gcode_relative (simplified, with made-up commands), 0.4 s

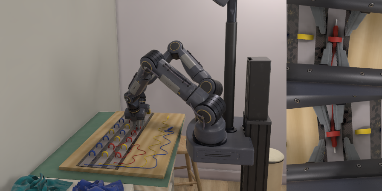R 474 -173 842, 1 37 -93, 100 -2 0, 41. L 475 -129 842, 0 -38 -93, -100 2 0, 10. Base. Camera 65 1595 1478, 20 -95 -25, -98 -20 -3

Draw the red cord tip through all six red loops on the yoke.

T1 G91 G1 X-0.2 Y1.6 Z-1.2 A0.0 B0.0 C0.0 S0.7
T2 G91 G1 X0.0 Y0.0 Z0.0 A0.0 B0.0 C0.0 S0.7
